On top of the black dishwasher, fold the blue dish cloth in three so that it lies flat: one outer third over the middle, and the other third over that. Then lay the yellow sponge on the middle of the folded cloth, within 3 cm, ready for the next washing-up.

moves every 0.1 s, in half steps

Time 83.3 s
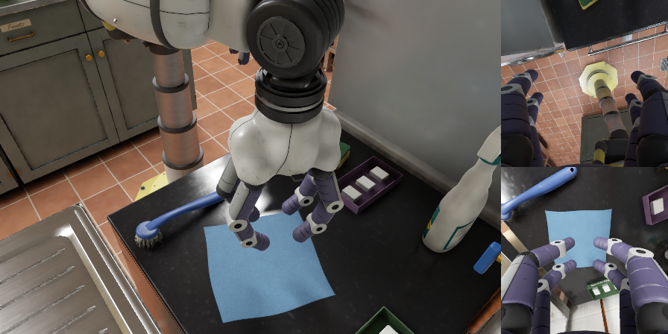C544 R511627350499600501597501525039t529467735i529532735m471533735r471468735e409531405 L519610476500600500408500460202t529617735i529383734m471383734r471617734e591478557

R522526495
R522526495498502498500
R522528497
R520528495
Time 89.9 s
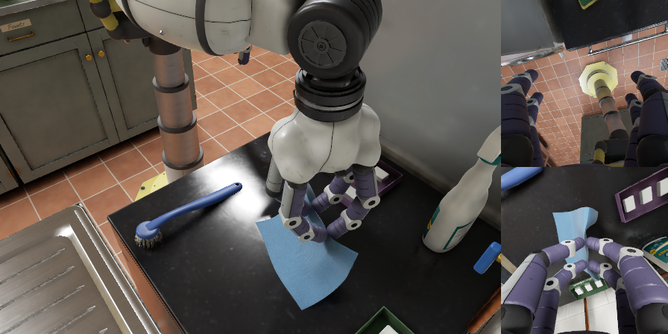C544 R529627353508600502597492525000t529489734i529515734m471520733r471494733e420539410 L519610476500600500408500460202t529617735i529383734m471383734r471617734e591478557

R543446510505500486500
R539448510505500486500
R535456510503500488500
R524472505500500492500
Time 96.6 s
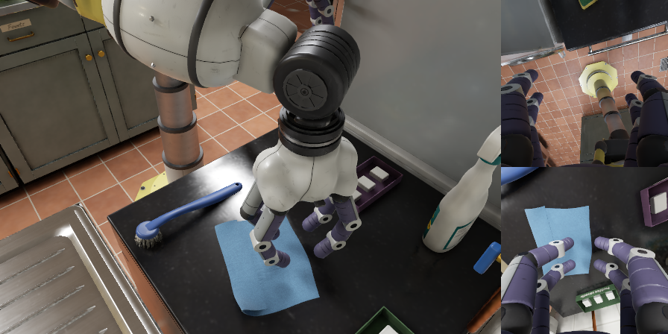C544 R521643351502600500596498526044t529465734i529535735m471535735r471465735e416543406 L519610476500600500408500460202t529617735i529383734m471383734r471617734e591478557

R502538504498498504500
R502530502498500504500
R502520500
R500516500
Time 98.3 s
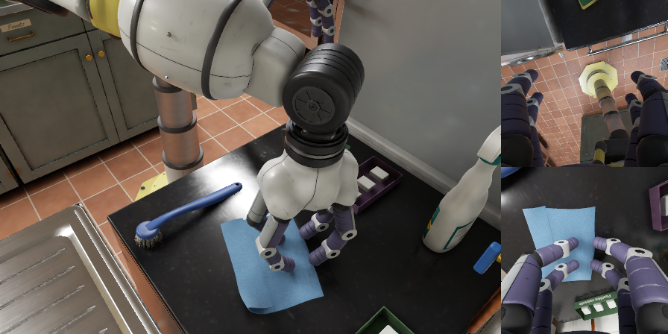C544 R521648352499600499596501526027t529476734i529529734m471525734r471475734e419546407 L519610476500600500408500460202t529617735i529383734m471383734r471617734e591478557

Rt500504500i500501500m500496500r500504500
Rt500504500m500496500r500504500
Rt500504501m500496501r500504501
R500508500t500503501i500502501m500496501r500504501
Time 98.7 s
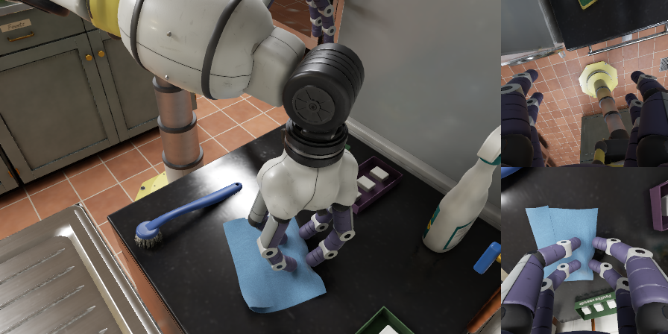C544 R521648352499600499596501526023t529481734i529530734m471521735r471479735e419546407 L519610476500600500408500460202t529617735i529383734m471383734r471617734e591478557

Rt500504500m500496500r500504500
Rt500505500m500494500r500506500
Rt500505500m500494500r500506500
Rm500495500r500505500
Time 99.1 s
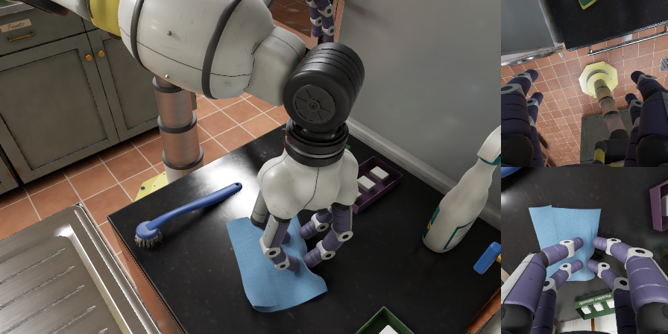C544 R521648352499600499596501527018t529487734i529530734m471516735r471484735e419546407 L519610477500600500408500460202t529617735i529383734m471383734r471617734e591478557

Rt500504501m500494500r500506500
Rt500504500m500494499
R500508500t500505500m500498499r500506499
Rt500506500r500501499
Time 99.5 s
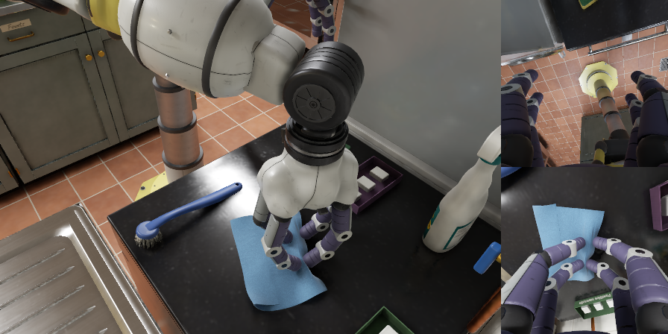C544 R521648352499600498596501527014t529491735i529531735m471515736r471486736e419546407 L519610477500600500408500460202t529617735i529383734m471383734r471617734e591478557

Rt500502499i500496499m500494498r500506498
Rt500504498i500492498m500489497r500510497
Rt500505497i500487497m500485495r500514495
hold
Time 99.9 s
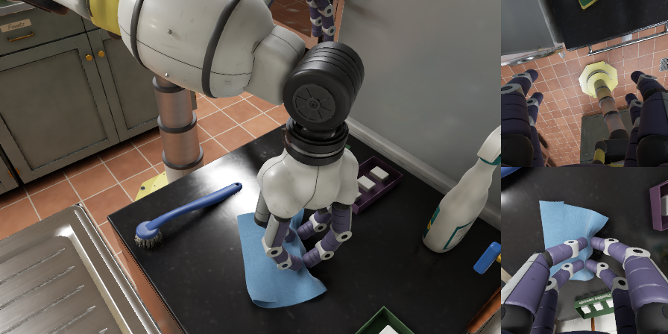C544 R521648352499600498596501527001t529496733i529523733m471513735r471487735e419546407 L519610477500600500408500460202t529617735i529383734m471383734r471617734e591478557

Ri500493498
Rm500486495
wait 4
R500510500
hold
hold
R506496500502500494500
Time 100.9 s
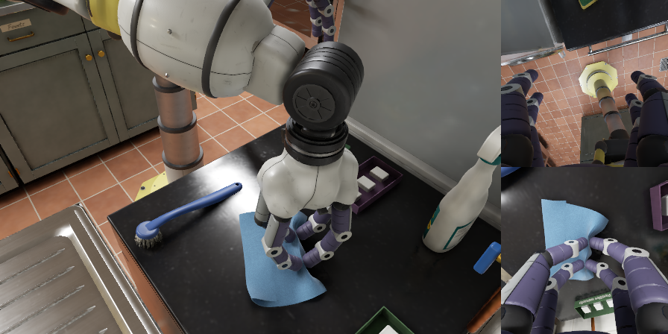C544 R522648352499600498596501527001t529496733i529523733m471513735r471487735e419546407 L519610477500600500408500460202t529617735i529383734m471383734r471617734e591478557

R512490503507498488500
R516486503507498486500
R516480503505500486500
R508474500505500484500
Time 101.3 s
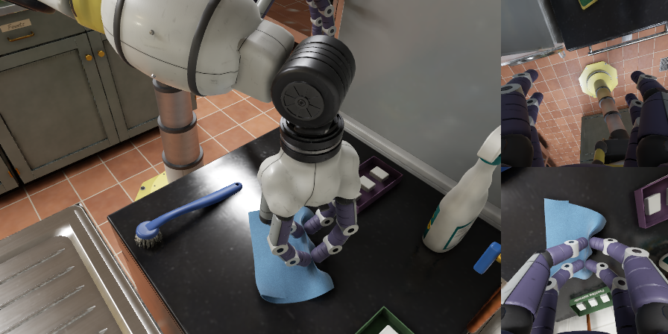C544 R525644353509600502596491527001t529496733i529523733m471513735r471487735e414544404 L519610476500600500408500460202t529617735i529383734m471383734r471617734e591478557

R492474498505500480500
R474476493506500472500
R462478492506500468500
R456484493508500464500
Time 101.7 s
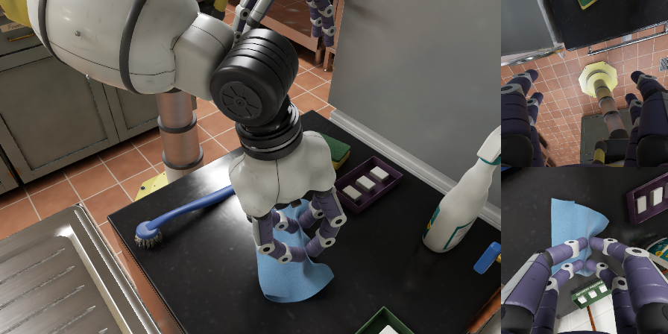C544 R521640352528596504592472527001t529496733i529523733m471513735r471487735e395538396 L519610476500600500408499460202t529617735i529383734m471383734r471617734e591479558

R458492496510500463500
R458502494510498463500
R460508494510498465500
R466516494508500468500
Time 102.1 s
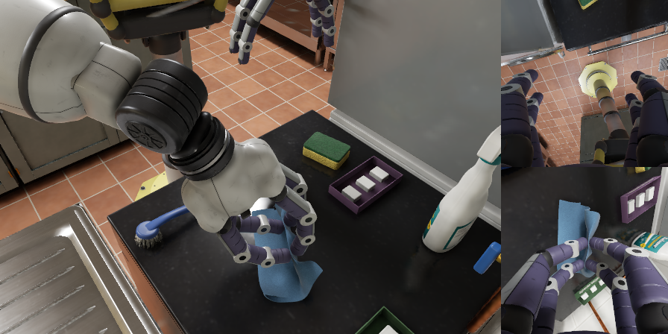C544 R515640351548587508584451526001t529496733i529523733m471513735r471487735e366542387 L519610476499600500408499460202t529617735i529383734m471383734r471617734e591479558

R474520497508500472500
R484520499507498478500
R488518497505500482500
R492510498503500490500
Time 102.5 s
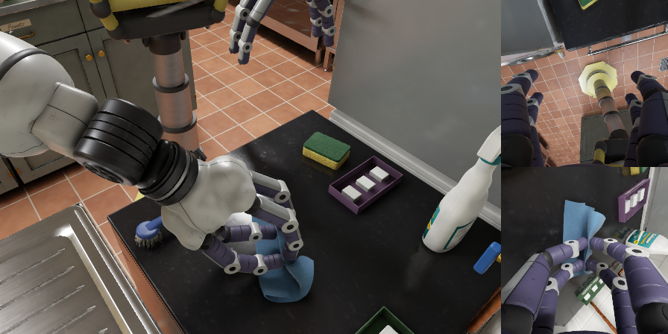C544 R511643350563577510574437523001t529496733i529523733m471513735r471487735e352552383 L519610476500600500408500460202t529617735i529383734m471383734r471617734e591479558

hold
Rr500514494
hold
hold
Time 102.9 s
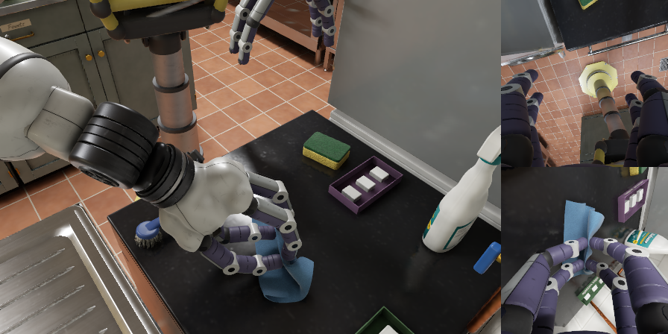C544 R511643350563577511573436524001t529496733i529523733m471513735r471487735e350553383 L519610476500600500408500460202t529617735i529383734m471383734r471617734e591478557

hold
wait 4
R496502500500500496500
R490504499500500494500
R486506499500500492500
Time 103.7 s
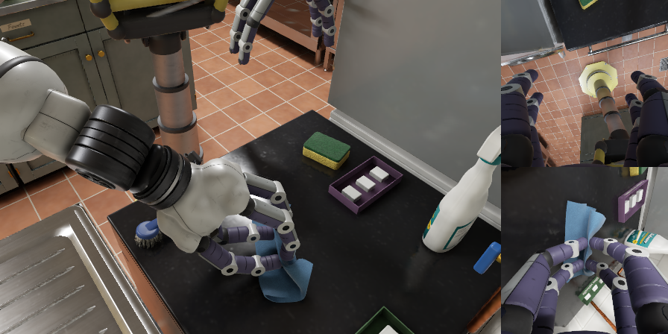C544 R510644350565576511572435523001t529496733i529523733m471513735r471487735e348555383 L519610476500600500408500460202t529617735i529383734m471383734r471617734e591478557

R490504499502500492500
R494504500
R498502500500500498500
hold
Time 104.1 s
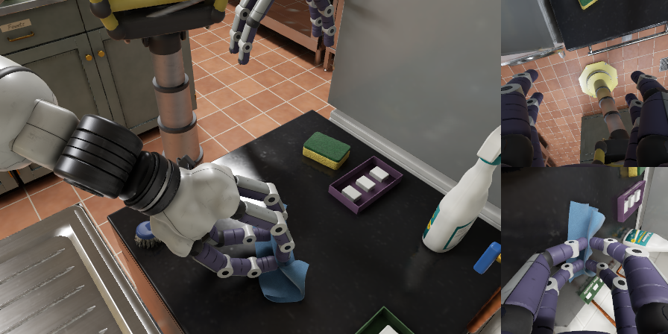C544 R508644350567573511570432523001t529496733i529523733m471513735r471487735e344557382 L519610476500600500408500460202t529617735i529383734m471383734r471617734e591478557

R500500500
hold
hold
hold
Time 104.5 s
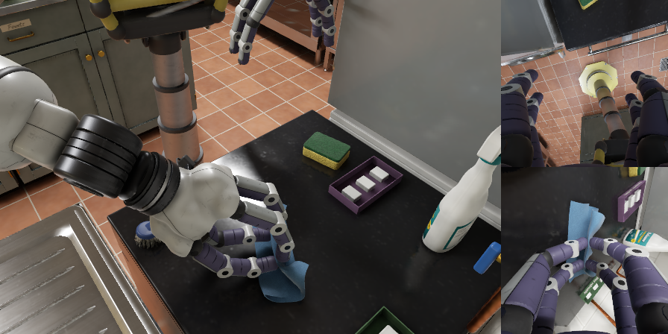C544 R508644350567573511570432523001t529496733i529523733m471513735r471487735e344557382 L519610476500600500408500460202t529617735i529383734m471383734r471617734e591478557

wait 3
R502498500
R504498500t500496500i500499499m500493496r500506496
R504498500t500481502i500506501m500509499r500491499
R504496500t500471502i500512501m500520499r500479499
